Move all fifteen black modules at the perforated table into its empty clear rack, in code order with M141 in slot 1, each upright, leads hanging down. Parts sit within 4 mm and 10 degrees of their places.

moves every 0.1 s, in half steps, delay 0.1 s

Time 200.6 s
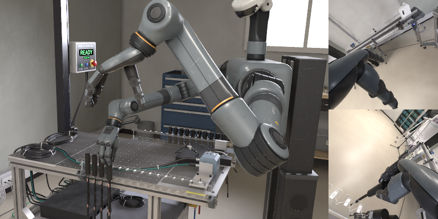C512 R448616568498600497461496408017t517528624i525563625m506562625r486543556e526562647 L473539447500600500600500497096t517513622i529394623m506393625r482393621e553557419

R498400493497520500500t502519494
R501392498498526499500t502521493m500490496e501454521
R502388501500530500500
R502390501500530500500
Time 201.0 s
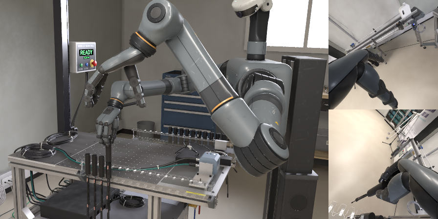C512 R448596568497600496446495416017t517528623i525563625m506562625r486543556e527553651 L473539447500600500600500497096t517513622i529394623m506393625r482393621e553557419

R500388500500530500500t502522493i499488496m500489495
R500386500500530500500
R502388501501530498500
R503388502498530499500
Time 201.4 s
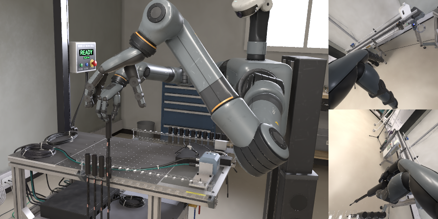C512 R448571568497600497428496430017t517528623i525563625m506562625r486543556e526544653 L473539447500600500600500497096t517513622i529394623m506393625r482393621e553557419

R505388506498532499500
R507390518500536500500e494444501
R510400530500536500500
R515414547500538500500
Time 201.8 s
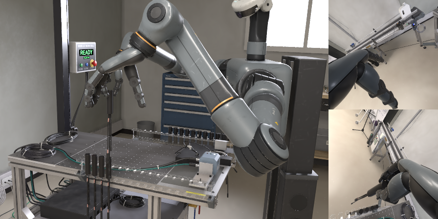C512 R450548572496600496413495451017t517528623i525563625m506562625r486543556e525533653 L473539447500600500600500497096t517513622i529394623m506393625r482393621e553557419

R518430562500538500500
R523446575501538498500
R528464589501538498500
R529478600500538500500
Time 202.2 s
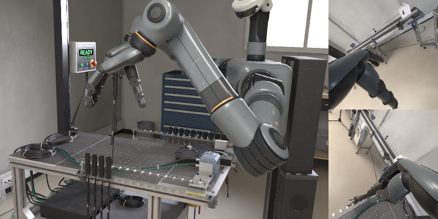C512 R455536588496600497403495478017t517528623i525563625m506562625r486543556e534526659 L473539447500600500600500497096t517513622i529394623m506393625r482393621e553557419

R530490606498536499500
R525496609500534497500
R517500609501534498500e584462522
R509502610501534498500e580458514
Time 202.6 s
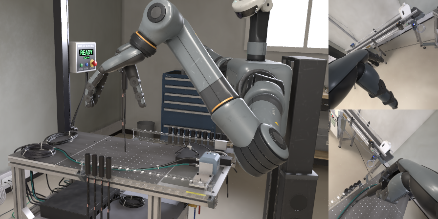C512 R460535611496600497400496505017t517528623i525563625m506562625r486543556e553520666 L473538447500600500600500497096t517513622i529394623m506393625r482393621e553557419

R503500611501534498500
R498500612500534500500
R495500612500532500500
R496500610501532498500
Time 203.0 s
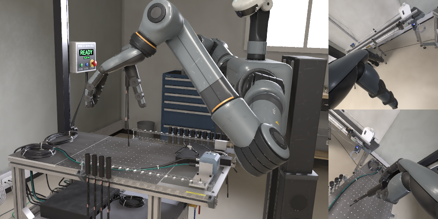C512 R460535635496600498404497529017t517528623i525563625m506562625r486543556e566512666 L473539447500600500600500497096t517513622i529394623m506393625r482393621e553557419

R503500611501534498500
R509500610500536500500
R517500609500536500500
R526500608501534498500
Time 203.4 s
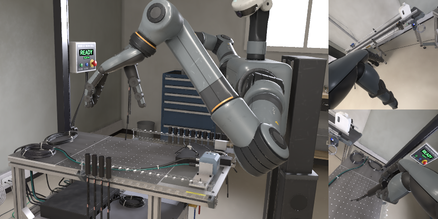C512 R462536662496600498417498556017t517528623i525563625m506562625r486543556e572508665 L473539447500600500600500497096t517513622i529394623m506393625r482393621e553557419

R534498607503536500500
R541498604502536501500
R546498601500536500500
R554498597500536500500
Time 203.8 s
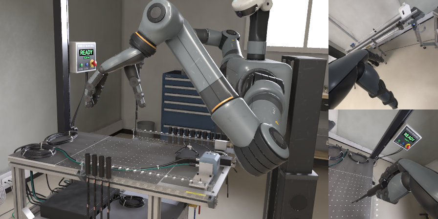C512 R470536683496600499432498574017t517528623i525563625m506562625r486543556e579502662 L473539447500600500600500497096t517513622i529394623m506393625r482393621e553557419

R561498592501534498500
R566498588501534498500e529482485
R571498585500534500500
R574498584500534500500
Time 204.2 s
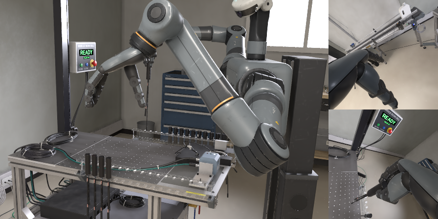C512 R486535705496600499457499590017t517528623i525563625m506562625r486543556e586497658 L473539447500600500600500497096t517513622i529394623m506393625r482393621e553557419

R574500581501532498500
R574508581501534498500
R570524576500536497500
R565544573500538497500
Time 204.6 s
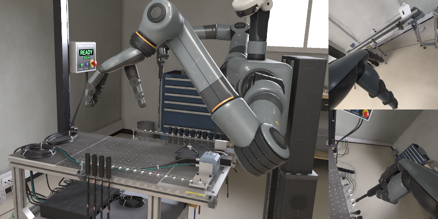C512 R500538720497600500478500598017t517528623i525563625m506562625r486543556e589494655 L473539447500600500600500497096t517513622i529394623m506393625r482393621e553557419

R553568559501536498500
R540588543501532498500
R522602524501526498500
R508608509500522500500
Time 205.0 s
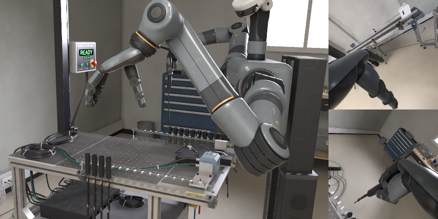C512 R508556730497600500502500600017t517528623i525563625m506562625r486543556e587495656 L473538447500600500600500497096t517513622i529394623m506393625r482393621e553557419

R501610498502520501500
R498610496503520500500
R498610496501518498500
R498610496500518500500
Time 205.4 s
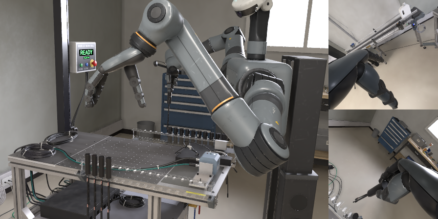C512 R508581730498600500517500599017t517528623i525563625m506562625r486543556e581502661 L473539447500600500600500497096t517513622i529394623m506393625r482393621e553557419

R498610496500518500500
R498610496500518500500
R496610495500516500500
R496610492503514500500
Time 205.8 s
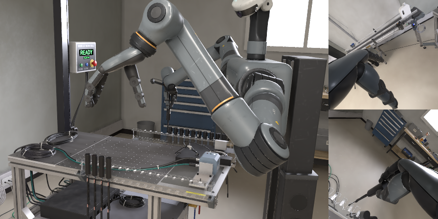C512 R507605729498600500530501595017t517528623i525563625m506562625r486543556e574514667 L473539447500600500600500497096t517513622i529394623m506393625r482393621e553557419

R497600490503510500500
R496586489
R497564490
R499542492
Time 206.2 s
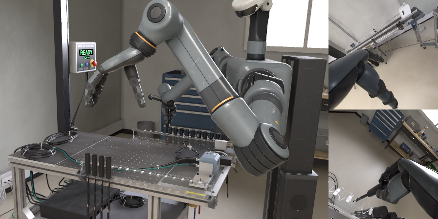C512 R507624727498600500534500594017t517528623i525563625m506562625r486543556e569526670 L473539447500600500600500497096t517513622i529394623m506393625r482393621e553557419

R499518494
R500504497
hold
hold
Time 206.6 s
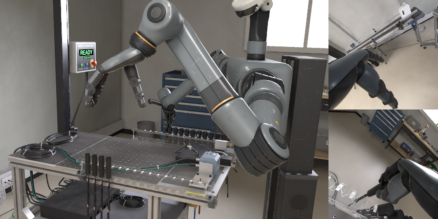C512 R506627726498600501534500594017t517528623i525563625m506562625r486543556e568528670 L473539447500600500600500497096t517513622i529394623m506393625r482393621e553557419

hold
hold
hold
hold
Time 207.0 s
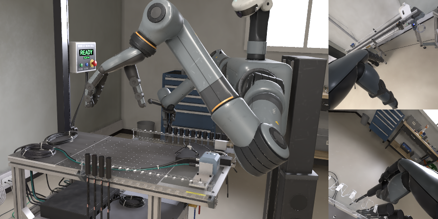C512 R506627726498600501534500594017t517528623i525563625m506562625r486543556e568528670 L473539447500600500600500497096t517513622i529394623m506393625r482393621e553557419

hold
hold
hold
hold
R496502492498500499500
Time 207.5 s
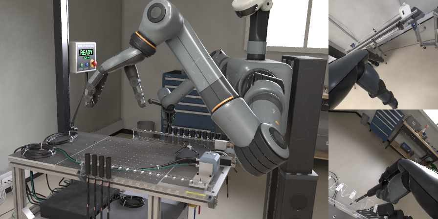C512 R506627726498600501534500594017t517528623i525563625m506562625r486543556e568528670 L473539447500600500600500497096t517513622i529394623m506393625r482393621e553557419

R492502481
R488502473498500499500
R489500471498500499500
R489500471
